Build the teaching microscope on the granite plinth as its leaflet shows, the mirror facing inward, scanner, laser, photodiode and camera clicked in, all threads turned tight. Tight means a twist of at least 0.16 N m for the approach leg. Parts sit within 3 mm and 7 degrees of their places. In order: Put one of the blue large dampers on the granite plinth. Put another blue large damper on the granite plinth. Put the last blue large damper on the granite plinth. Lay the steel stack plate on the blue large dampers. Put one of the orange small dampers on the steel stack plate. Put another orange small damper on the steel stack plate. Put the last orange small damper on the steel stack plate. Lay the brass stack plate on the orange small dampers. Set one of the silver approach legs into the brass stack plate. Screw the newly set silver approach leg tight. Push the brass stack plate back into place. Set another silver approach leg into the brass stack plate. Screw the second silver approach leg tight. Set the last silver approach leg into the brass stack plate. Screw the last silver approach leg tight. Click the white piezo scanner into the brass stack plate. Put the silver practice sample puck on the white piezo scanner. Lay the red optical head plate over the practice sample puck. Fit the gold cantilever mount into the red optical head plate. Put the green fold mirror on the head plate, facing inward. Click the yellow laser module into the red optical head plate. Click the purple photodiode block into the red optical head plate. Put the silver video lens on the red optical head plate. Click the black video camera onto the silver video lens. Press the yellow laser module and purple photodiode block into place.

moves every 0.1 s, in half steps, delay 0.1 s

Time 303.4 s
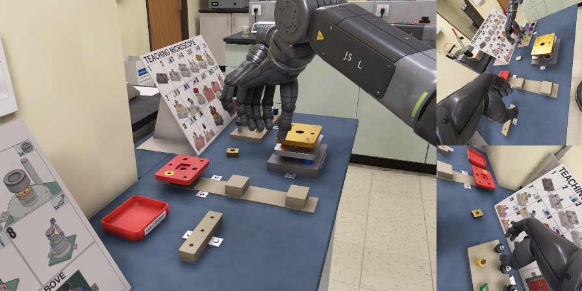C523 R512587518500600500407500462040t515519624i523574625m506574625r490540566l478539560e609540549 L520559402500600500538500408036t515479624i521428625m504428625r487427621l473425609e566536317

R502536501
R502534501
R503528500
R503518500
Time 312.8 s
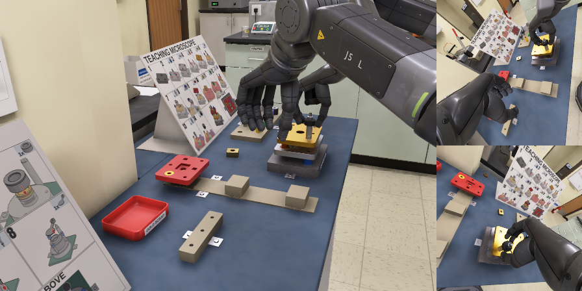C523 R550576459500600500419500558030t515524624i524569625m507569626r490540562l478540557e590510517 L520559402500600500538500408036t515479624i521428625m504428625r487427621l473425609e566536317

R500498503500392500500r500500502l500500502e548526587
R502498501499394502500r500500502
R502500501497398500500r500500502e550528570
R502500501498406499500r500500502
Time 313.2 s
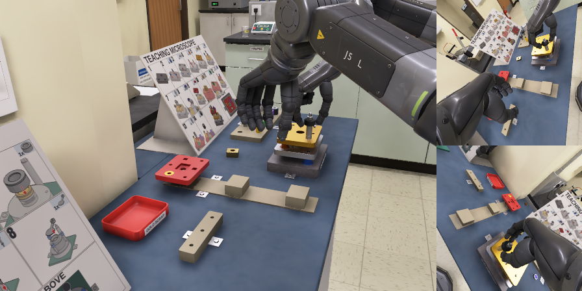C523 R550576459500600501401500483030t515524624i524569625m507569625r490540564l478539559e600515536 L520559402500600500538500408036t515479624i521428625m504428625r487427621l473425609e566536317

R502498501497416500500
R502496501497420500500
R500498503498420499500
R502498501500420500500e488572505
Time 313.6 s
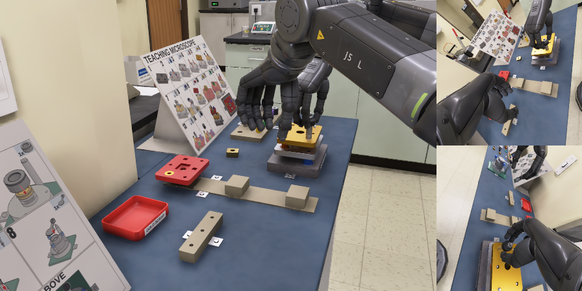C523 R550576459500600501430501428030t515524624i524569625m507569625r490540566l478539560e606521544 L520559402500600500538500408036t515479624i521428625m504428625r487427621l473425609e566537317

R502498501499414502500e472604489
R503500503500406500500e460604467
R503502503500398500500
R502500501500394500500
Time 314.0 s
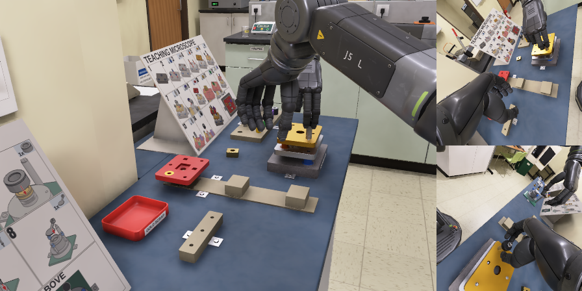C523 R550576459500600500488500401030t515524624i524569625m507569625r490540566l478539560e601540542 L520559402500600500538500408036t515479624i521428625m504428625r487427621l473425609e566536317

R503498500500412500500
R504498501500452500500
hold
R503496503
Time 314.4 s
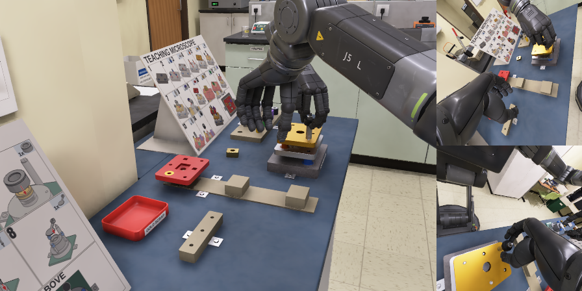C523 R550576459500600499538499407030t515524624i524569625m507569625r490540566l478539560e593544531 L520559402500600500538500408036t515479624i521428625m504428625r487427621l473425609e566536317

hold
Rt500505500i500495500m500494500
R504500501500504500500
Ri500495500m500494500
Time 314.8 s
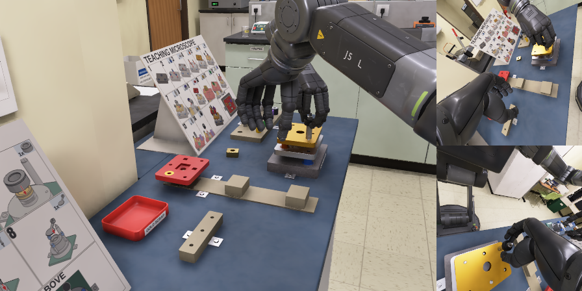C523 R550576459500600500538500407025t516526624i524567625m507566626r490540566l478539560e592544531 L520559402500600500538500408036t515479624i521428625m504428625r487427621l473425609e566536317

Rt499500500i500495500
Rt500499500i500495500m500499499
Ri500494500
Rt500505499i499499499m500497499
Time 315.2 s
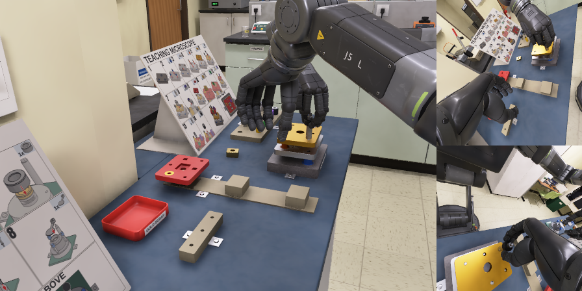C523 R550576459500600500536500407022t515526625i524562626m507564625r490540566l478539560e593544532 L520559402500600500538500408036t515479624i521428625m504428625r487427621l473425609e566536317

Rt501510497i499497498m499494498r500500498l500500498
R503500503500522500500t501512497i499496498m499493498r500500497l501500497e510490516
R502500501502562501500t501510498
R503498500502592501500t501510498i499495499r500500497l501501497
R503498500500602500500t501511497i499494498m500493497r500500497
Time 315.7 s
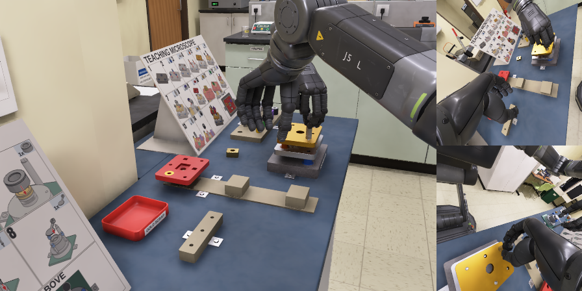C523 R550577459500600501517500401019t515529624i524562625m506564625r490540563l479539557e596543536 L520559402500600500538500408036t515479624i521428625m504428625r487427621l473425609e566537317

R500498500497600500500t501513497i498493498m500492497l500500498
R500498500499594502500m500491497r500500497l500500498
R500498500499590502500t501513496l500500498
R500498500500588500500r500501497l500501498
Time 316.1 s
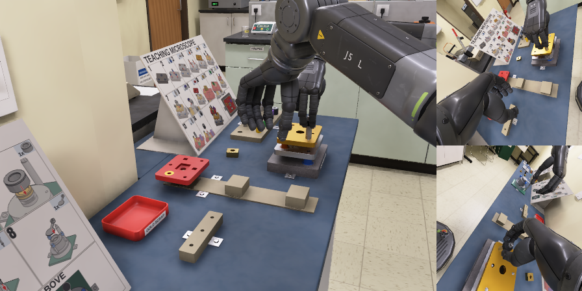C523 R550577459500600500448501415018t515529624i524561625m506563625r490540560l479540555e604537545 L520559402500600500538500408036t515479624i521428625m504428625r487427621l473425609e566536317

R502498501500590500500i499494498l500501498e486476485
R502498501500594500500
R500498500500602500500r499501499l500501498
R500498500500606500500
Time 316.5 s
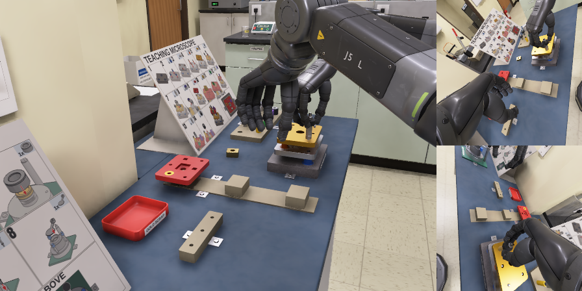C523 R550577459501600500406501465018t515529624i524561625m506563625r491541557l478541552e602531542 L520559402500600500538500408036t515479624i521428625m504428625r487427621l473425609e566536317

R500498503500610500500e442474420
R502498501500610500500r500501499e446460407
R502498501501608498500e458426399
R502498501501608498500e474402393
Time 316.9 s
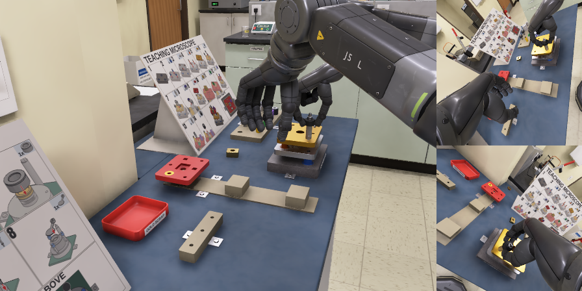C523 R549577459500600499409501542018t515528624i524561625m506563625r490542557l478542551e590525526 L520559402500600500538500408036t515479624i521428625m504428625r487427621l473425609e566536317

R503498503502610501500e480426398
R503496503502610501500
R503498503500608500500e476512434
R503498500498600499500
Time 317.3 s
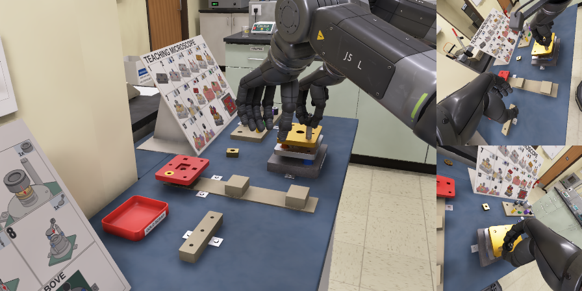C523 R549576459500600500467500594018t515529624i524561625m506563626r490542556l478542551e586512507 L520559402500600500538500408036t515479624i521428625m504428625r487427621l473425609e566536317

R503498500500578500500e489510464
R503498500500560500500
R504498498500550500500t500512497i499496499r500501500e507460458
R504498498500544500500t500510498i500497499m500493497e523420440
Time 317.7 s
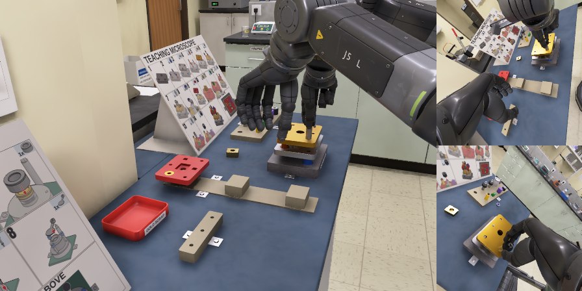C523 R549577459500600500527500596018t515529624i524561625m506563626r490542556l478542551e583515499 L520559402500600500538500408036t515479624i521428625m504428625r487427621l473425609e566536317

R503496500499528502500t500509498e520438453
hold
Rt500510498i499496499
Rt500511497m499491496
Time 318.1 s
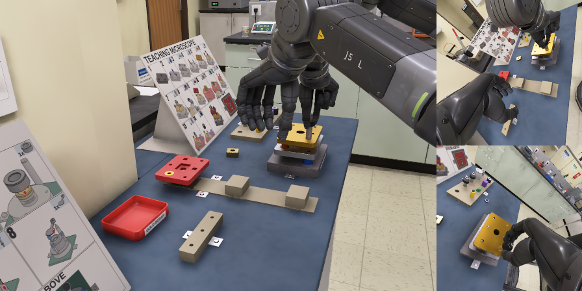C523 R549577459500600500547500588019t514529624i524561625m507564626r490543556l478542551e586504491 L520559402500600500538500408036t515479624i521428625m504428625r487427621l473425609e566536317

Rt500509498i499497499m499494497
R503498500500498500500t500503500i500499500m500498500
R503498500500496500500t500499500i500501500m501501500e497508503
Rt500498500i500502500m501501500e496510505
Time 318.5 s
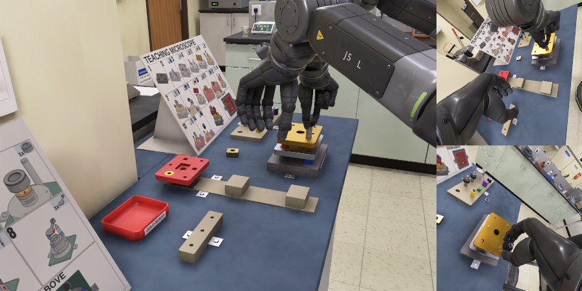C523 R549577459500600500546500589020t514528625i524562625m506564626r490543556l478542551e586504491 L520559402500600500538500408036t515479624i521428625m504428625r487427621l473425609e566536317

R504498501500488500500t500498500i500502500m500502500
R504498501500450500500t500497500i500503500m500502500e493522529
R504498501500412500500t500496500i500504500m500504500e490546560
R503498503499396502500t500498500e492554570
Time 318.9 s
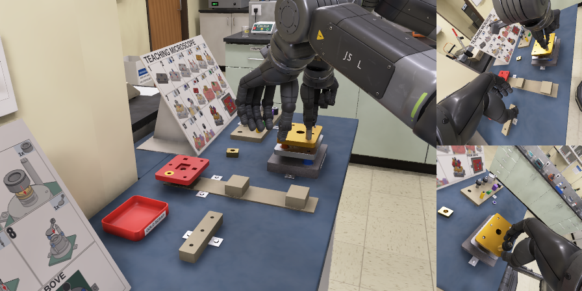C523 R549577459501600500522500598025t514526625i524565625m507566626r490543556l478542551e585506494 L520559402500600500538500408036t515479624i521428625m504428625r487427621l473425609e566536317

R502498501500394503500i500503500m500503500r500499502l500499501
R502498501500392503500i500502500r500500504l501498505
R503496500500392500500r500499504l500499504e531478565
R504498501500394500500t501500500m499500500r500497505l501498504
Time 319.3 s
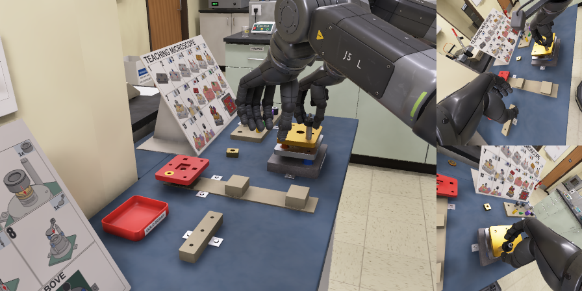C523 R549577459500600500446500584030t514524625i524568625m507570626r490542559l479540553e586511509 L520559402500600500538500408036t515479624i521428625m504428625r487427621l473425609e566536317

R504498501500392500500i499501500r500497504l500499504
R504498501500392500500r500499504l501499504
R503498503500394500500r500501503
R503500503497394500500r500500502
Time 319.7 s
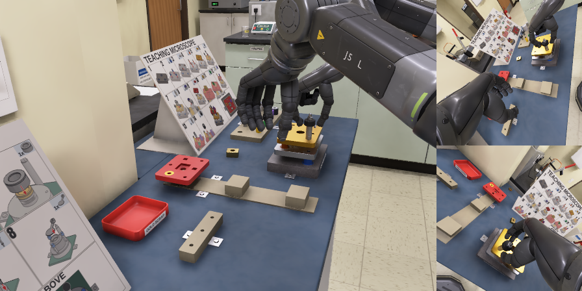C523 R550576459500600501402500520031t515524625i524569625m506570626r490540564l479539558e595512527 L520559402500600500538500408036t515479624i521428625m504428625r487427621l473425609e566537317

R502498501497398500500r500500502l500500501
R502498501497406500500e537528551
R500498503497414500500
R502500501498420499500
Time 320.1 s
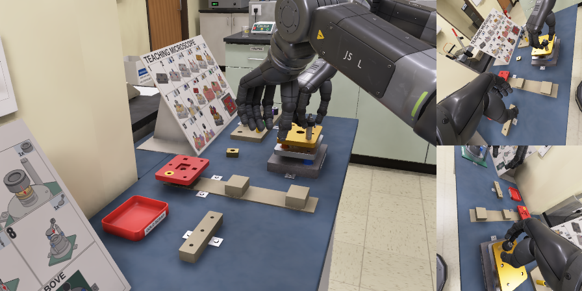C523 R550576459500600501413500450031t515524625i523569625m506570626r490540566l479539559e604519542 L520559402500600500538500408036t515479624i521428625m504428625r487427621l473425609e566536317

R502500501498422499500
R500498503498422499500e488574505
R500498503500414500500e471610488
R502500504500404500500e460604467
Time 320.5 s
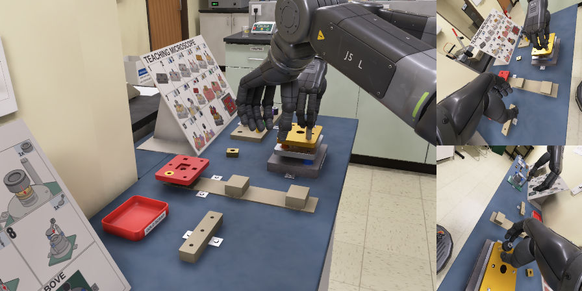C523 R550576459501600501455501410031t515524625i523569625m506570626r490540566l479539559e605528545 L520559402500600500538500408036t515479624i521428625m504428625r487427621l473425609e566536317

R503498503500398500500
R504500501500392500500
R503498500498414499500
R503498500498456499500
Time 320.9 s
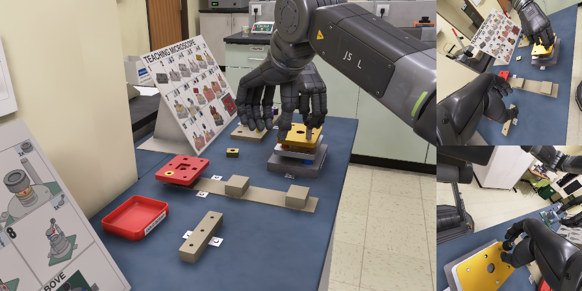C523 R550576459500600500528500404031t515524625i523569625m506570626r490540566l479539559e595544535 L520559402500600500538500408036t515479624i521428625m504428625r487427621l473425609e566536317

hold
hold
R503498503502500501500
R502498501502502501500t500505500i500495500m500494500
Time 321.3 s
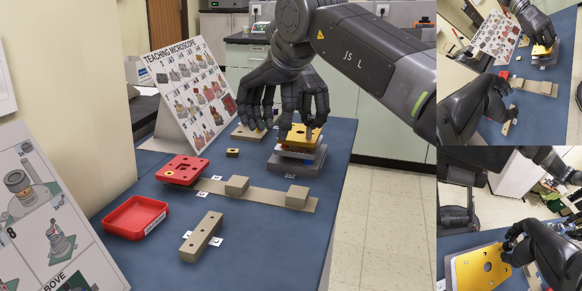C523 R550576459501600500538499407031t515524625i523569625m506570626r490540566l479539559e593544531 L520559402500600500538500408036t515479624i521428625m504428625r487427621l473425609e566536317

R502500501502504501500
R503500503500504500500t500505500i500495500m500494500
Rt500505500i500495500m500499499
Rt500502500i500495500
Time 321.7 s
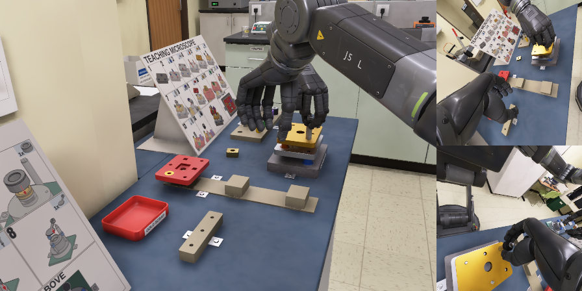C523 R550577459500600500536500407022t515528625i523564625m506565626r490540566l479539559e593544532 L520559402500600500538500408036t515479624i521428625m504428625r487427621l473425609e566536317

Rt500499500i500495500
Rt500505499i500498499m500495499r500500499
Rt501510497i499496498m500493498r500500497l500501498
R502498501500524500500t501512497m500493498l501500497
R502498501502566501500i499495499m500493498r500500497l501501497e533488545
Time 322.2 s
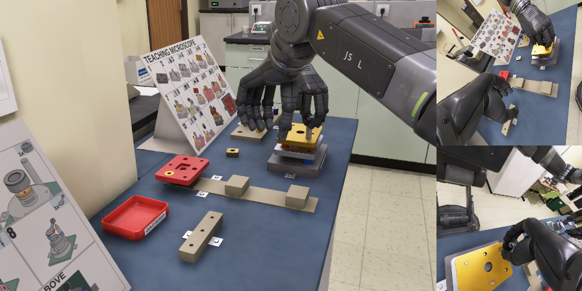C523 R550577459501600500536500407019t515529625i524563626m506565626r490540565l479539559e593544532 L520559402500600500538500408036t515479624i521428625m504428625r487427621l473425609e566536317

R503498500502594501500i499495499r500500497l501501497
R503498500499602502500t501511497r500500497l501500498
R500498500499598502500t501513496i499493498m500492497r500500497l500500498
R500498500499594502500t502514496m500491497r500500497l500500498e526454522
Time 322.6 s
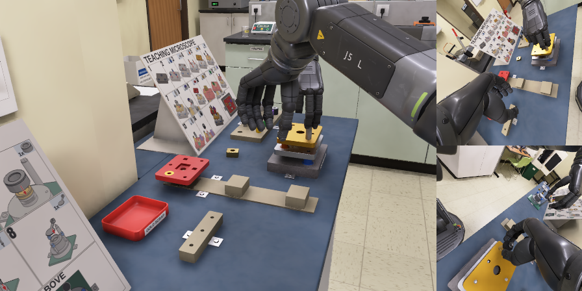C523 R550577459500600501478501402019t515530624i524563626m506565626r490540561l479540555e601541542 L520559402500600500538500408036t515479624i521428625m504428625r487427621l473425609e566536317

R500498500499590502500l500500498e512462508
R500498500500588500500r500501497l500501498
R502498501500590500500l500501498
R500498503500594500500
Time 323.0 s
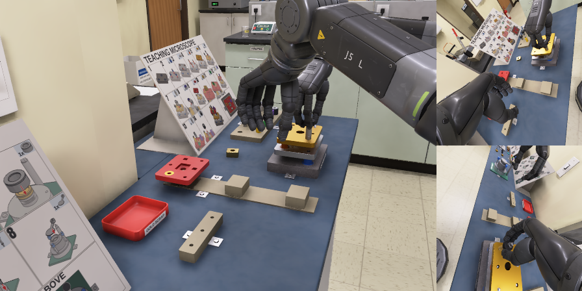C523 R550577459500600500422501437018t515530624i524562626m507564626r491540558l479540553e604534545 L520559402500600500538500408036t515479624i521428625m504428625r487427621l473425609e566536317

R499498502500602500500r499501499l500501499
R499498502500606500500
R500498503499608502500
R500498503500610500500r500501499e447460411
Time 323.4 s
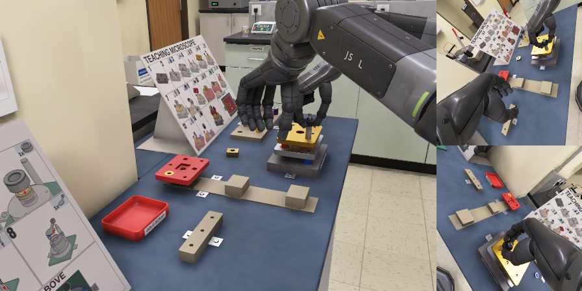C523 R549577459501600500400501505018t516530624i524562626m507564626r490542557l478541551e596529535 L520559402500600500538500408036t515479624i521428625m504428625r487427621l473425609e566536317

R502498501501610498500e458422399
R503498503503608500500e476398394
R502498504502610501500e482426399
R502496504500610500500
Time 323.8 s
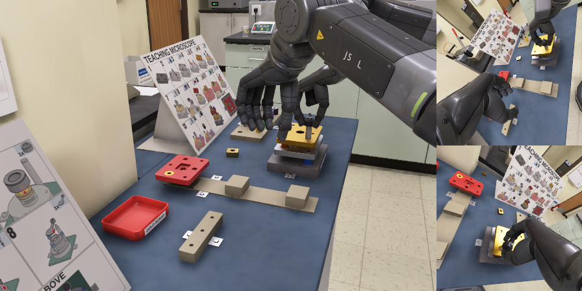C523 R549577459500600500434500575018t516530624i524562625m507564626r490542556l478542551e588515515 L520559402500600500538500408036t515479624i521428625m504428625r487427621l473425609e566536317

R502498504500608500500
R503498503500596500500
R503498503500576500500e491506465
R503498503500560500500e497492470
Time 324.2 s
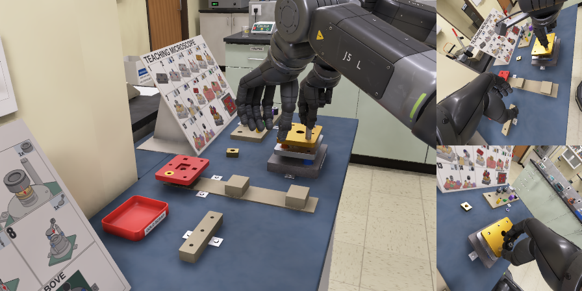C523 R549577459500600500505500600018t516530625i524562625m507564626r490542556l478542551e583515502 L520559402500600500538500408036t515479624i521428625m504428625r487427621l473425609e566537318

R506498500500550500500e508454457
R504498501500544500500e522424442
R502496501499526502500e520440453
hold
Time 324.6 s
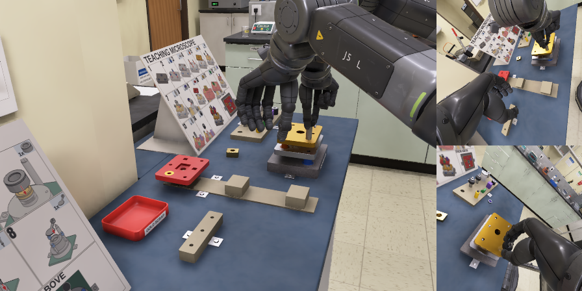C523 R549577459500600501543499590018t516530625i524562625m507564626r490542556l478542551e585507493 L520559402500600500538500408036t515479624i521428625m504428625r487427621l473425609e566536317

hold
hold
R503498500500498500500t501510497i499496498m500495498
R503498500500496500500t500502500i500499500m500499500e496510505
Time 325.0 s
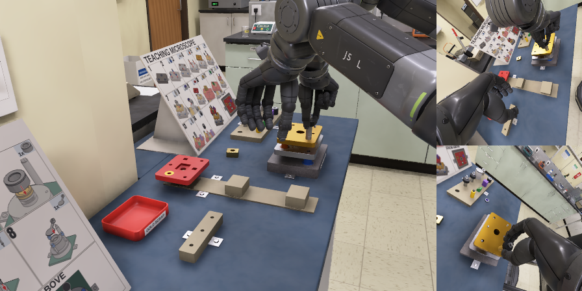C523 R549577459500600500547500588018t515530625i524562625m506564626r490542556l478542551e586504491 L520559402500600500538500408036t515479624i521428625m504428625r487427621l473425609e566536318

Rt500499500i500501500m500501500
R503496503500492500500t500498500i500501500m500501500
R504498501500454500500t500498500i500502500m500502500e495518524
R503498500500414500500t500498500i500503500m500503500e488546553
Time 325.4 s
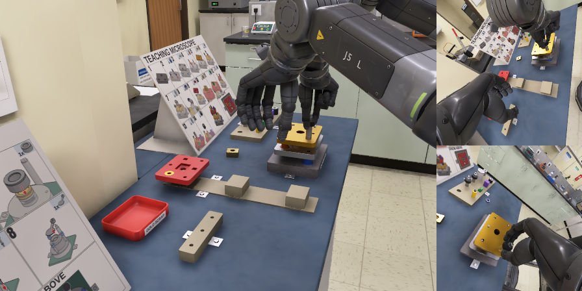C523 R549577459500600500543500590022t515528625i524563626m506565626r490542556l478542551e586505492 L520559402500600500538500408036t515479624i521428625m504428625r487427621l473425609e566536318

R502498501500396500500t500496500i500506500m500505500r500499502l500499501e492554570
R502498501499394502500t500497500m500503500r500497503l500499504e505530568
R503498500499392502500m500501499r500498506l500499503e521490561
R503498500500392503500l501499505
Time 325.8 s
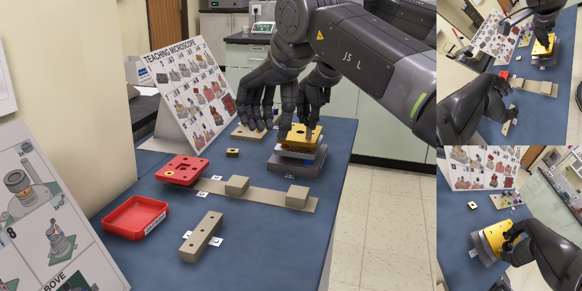C523 R549577459501600500475500597030t515524625i524569626m507570626r490541558l478541552e585513505 L520559402500600500538500408036t515479624i521428625m504428625r487427621l473425609e566536317

R504498501502394501500r500500503l500500503
R503498500500394500500r500500502l500500503
R504498501498392499500r500500502l500500502
R503498503498392499500r500500502
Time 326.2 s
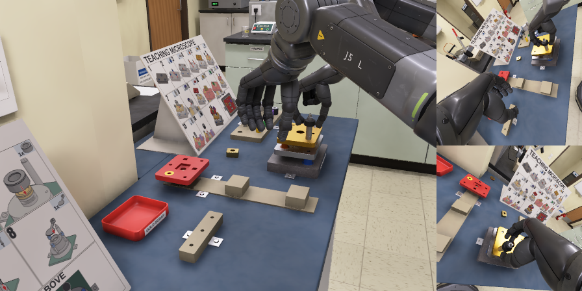C523 R549577459500600500413500550031t515524625i524570626m507569625r490540562l478540557e592511521 L520559402500600500538500408036t515479624i521428625m504428625r487427621l473425609e566536317

R503498503499394502500r500500502
R504500501499396502500r500500502l500499501e550528570
R502498501497406500500
R500496503497416500500
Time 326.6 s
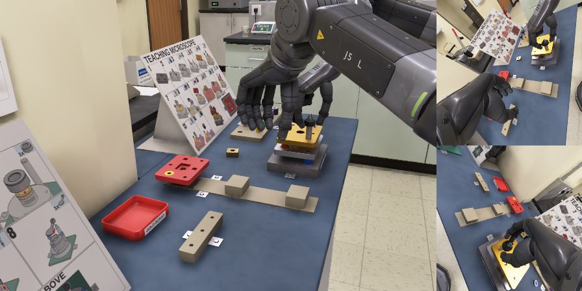C523 R550577459500600501403500474031t515524625i524570626m507569625r490540565l478540558e602517539 L520559402500600500538500408036t515479624i521428625m504428625r487427621l473425609e566536317

R500498503498420499500l501500501
R502500501498420499500
R502498501498420499500e489574506
R500498503499414502500e474606490
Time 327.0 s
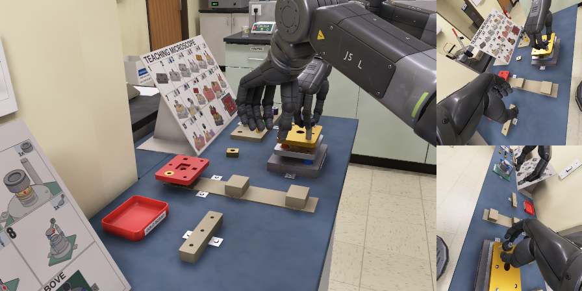C523 R550577459500600501435501424031t515524625i524570626m507569625r490540566l479539560e606524545 L520559402500600500538500408036t515479624i521428625m504428625r487427621l473425609e566536317

R502500504500404500500e461604469
R503500503500398500500
R503498500500392500500
R503498500500412500500
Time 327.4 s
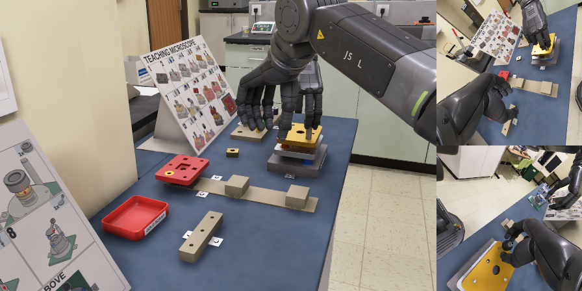C523 R550577460500600500498500400031t515524625i524570626m507569625r490540566l479539560e599543539 L520559402500600500538500408036t515479624i521428625m504428625r487427621l473425609e566536317

R503498500500452500500
hold
hold
hold
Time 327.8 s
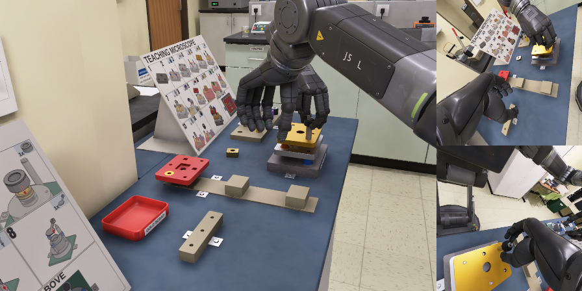C523 R550577459500600500538499407031t515524625i524570626m507569625r490540566l479539560e593544531 L520559402500600500538500408036t515479624i521428625m504428625r487427621l473425609e566536317

hold
hold
hold
R502498501
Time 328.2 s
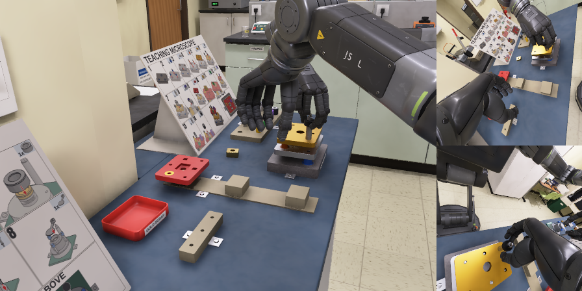C523 R550577459500600500538500407031t515524625i524570626m507569625r490540566l479539560e592544531 L520559402500600500538500408036t515479624i521428625m504428625r487427621l473425609e566536317

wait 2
R504500501500502500500t500503500i500497500m500498500
R504500501500504500500t500506500i500494500m500495500
Rt500506500
Rt500506500i500494500m500495500
